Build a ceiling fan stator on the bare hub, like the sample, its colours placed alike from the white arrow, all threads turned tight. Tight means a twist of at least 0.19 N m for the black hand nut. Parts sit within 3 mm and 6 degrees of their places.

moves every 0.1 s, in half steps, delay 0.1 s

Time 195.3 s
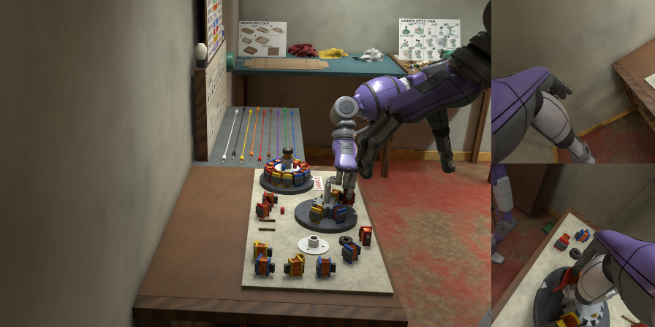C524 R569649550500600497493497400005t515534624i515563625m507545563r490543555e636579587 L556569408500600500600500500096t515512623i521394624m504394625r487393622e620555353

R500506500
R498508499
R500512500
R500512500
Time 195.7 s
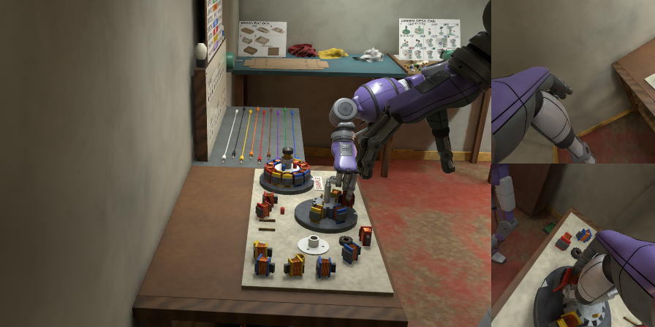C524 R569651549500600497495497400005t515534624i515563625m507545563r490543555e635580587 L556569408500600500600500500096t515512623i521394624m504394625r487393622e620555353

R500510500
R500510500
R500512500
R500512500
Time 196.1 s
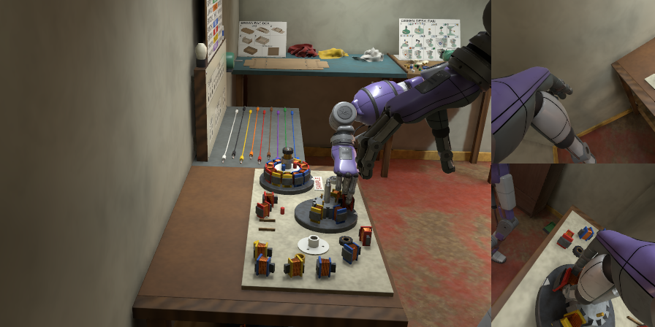C524 R569654549500600497495497400005t515534624i515563625m507545563r490543555e635582586 L556569408500600500600500500096t515512623i521394624m504394625r487393622e620555353

R500510500
R500510500
R500508500
hold
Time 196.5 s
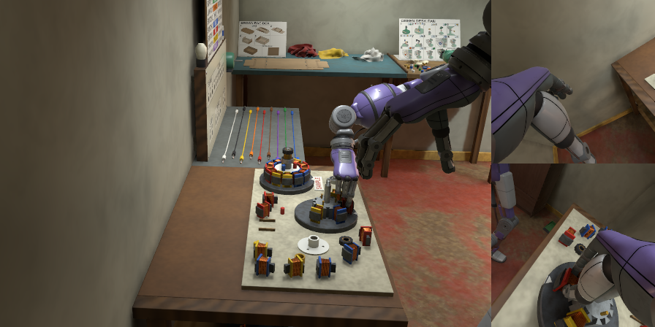C524 R569656550500600497495497400005t515534624i515563625m507545563r490543555e634583586 L556569408500600500600500500096t515512623i521394624m504394625r487393622e620555353

hold
R500500500t501512497
R500502500t500506498i501493498
Rt500500499i500501500
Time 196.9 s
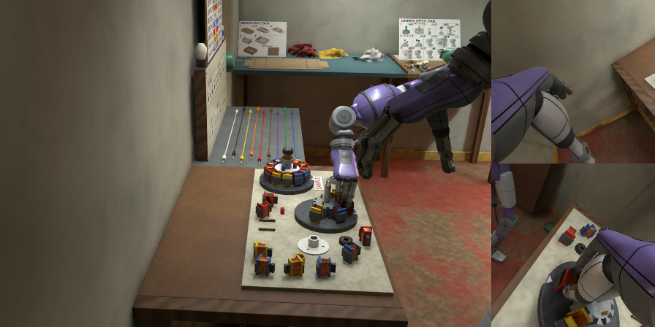C524 R569656550500600497495497400005t515533624i515563625m507545563r490543555e634583585 L556569408500600500600500500096t515512623i521394624m504394625r487393622e620555353

Rt500499500
R500496500t500499500i500502500
R500482500t500498500i500502500
R499464496t500497500i500503500
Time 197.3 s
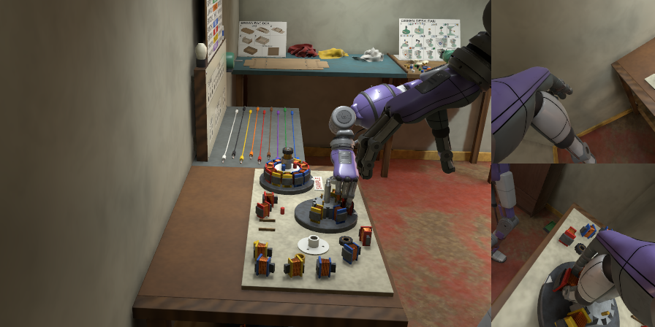C524 R569656549500600497495497400009t515531624i515566625m507545563r490543555e634583585 L556569408500600500600500500096t515512623i521394624m504394625r487393622e620555353

R492452474t500491500i500507500m500499505r500498504
R480450448t500491500i500505500m500498507r500497506
R470460419m499498508r500498508e463504485
R461470395503498499500m499500506
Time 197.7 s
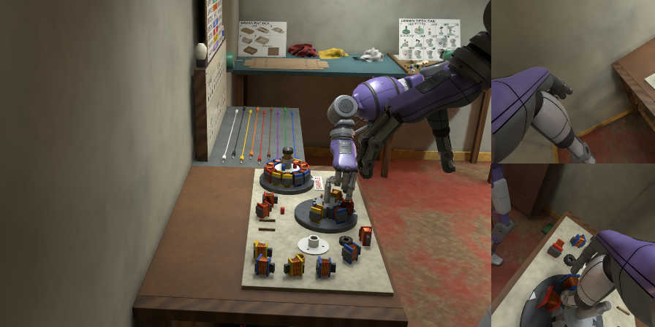C524 R567647544499600497495497400018t515524624i515571625m507544567r490541559e633581586 L556569408500600500600500500096t515512623i521394624m504394625r487393622e620555353

R458482387r500500504
R458490381
R459496383m500500502r500500502
R459502385502500501500
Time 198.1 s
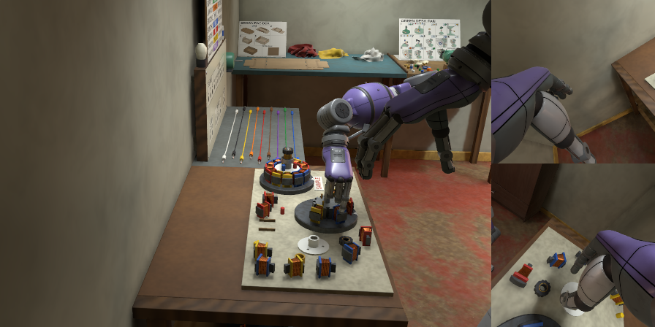C524 R557642517500600499496499400021t515522624i515572625m506543573r490540565e621586577 L556569408500600500600500500096t515512623i521394624m504394625r487393622e620555353

R457510383
R459518390502498501500
R466530405
R473540422e466516437
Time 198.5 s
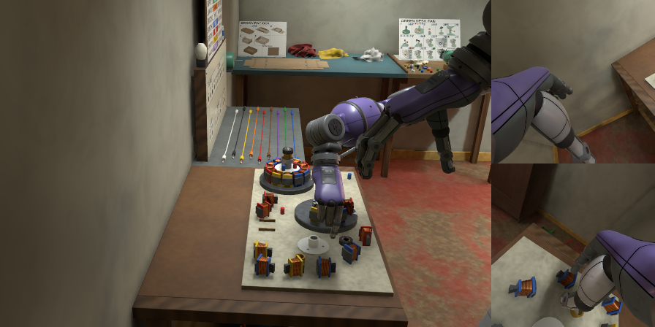C524 R549645495501600500497500400021t515521624i515572625m506543574r490540566e607593561 L556569408500600500600500500096t515512623i521394624m504394625r487393622e620555353

R483542452
R492536480
R499522496
hold
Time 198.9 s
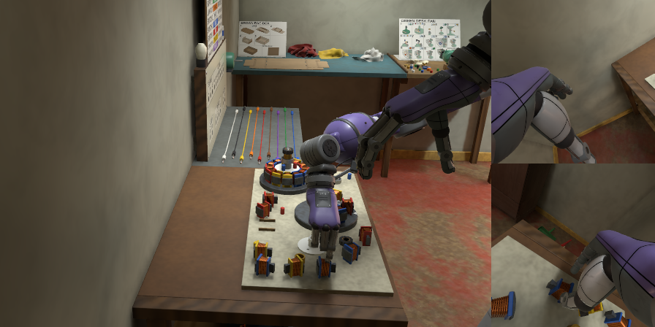C524 R545654483501600500497500400021t515521624i515572625m506543574r490540566e602596550 L556569408500600500600500500096t515512623i521394624m504394625r487393622e620555353

hold
hold
R497512501t500502500i500497500
R496524501t500504500i500495500
